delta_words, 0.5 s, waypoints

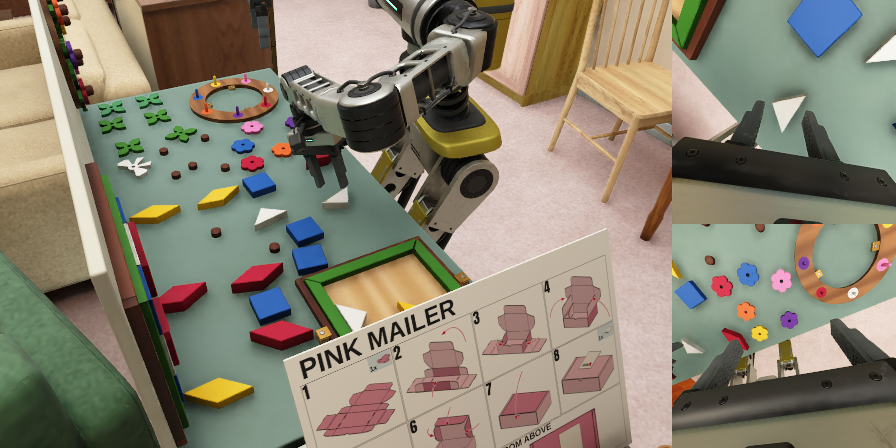R -173 480 1230, 0 100 0, -26 0 97, 110. L -7 663 904, 28 95 -16, -83 32 46, 48. Base. Camera 731, 0 65 76, 100 0 0

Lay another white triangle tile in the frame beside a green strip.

R right 0 L right 14 down 16 away 4 tipaway 11 cw 18 tipleft 14 B500500500
